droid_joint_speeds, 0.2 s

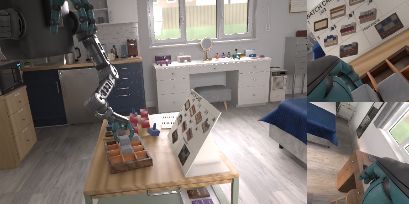R joints 77 67 -49 89 -108 83 -163, 598 -448 606, 0 0 -100, 100 0 0, 96, tips 15 -12 123, 21 106 124, 4 106 125, -13 107 122. L joints 21 11 -73 87 -14 -97 110, 395 28 91, 4 3 -100, -76 -65 -5, 46, tips 16 -16 124, 24 -76 125, 7 -77 125, -10 -42 57. Torso joints 568. Base. Camera 1032 -936 590, -42 87 -28, 91 41 -7

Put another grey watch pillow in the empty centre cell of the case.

[0.00, 0.00, 0.00, 0.00, 0.00, 0.00, 0.00, 0.00, 0.000, 0.000, 0.000, 0.000, 0.000, 0.000, 0.000, 0.000, 0.000, 0.000, 0.000, 0.000, -0.03, -0.06, -0.01, -0.25, -0.04, 0.19, 0.07, 0.68, 0.000, 0.000, 0.000, 0.000, 0.000, 0.000, 0.000, 0.000, 0.000, 0.000, 0.000, 0.000, 0.000, 0.000, 0.000, 0.00]
